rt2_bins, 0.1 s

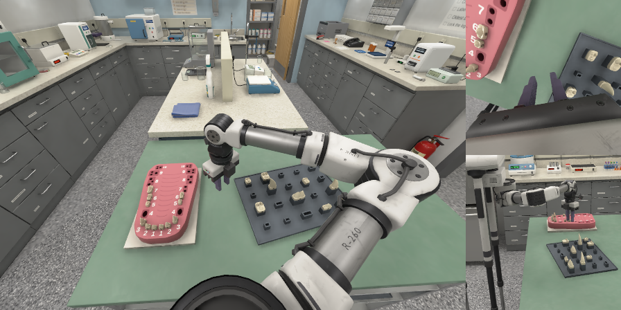R 640 7 130, 1 1 -100, 68 -74 0, 28. Base. Head -3 42. Camera 253 -5 609, 74 -5 -67, -6 -100 0

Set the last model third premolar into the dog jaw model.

0 125 104 128 127 128 145 191 128 128 128 128 128
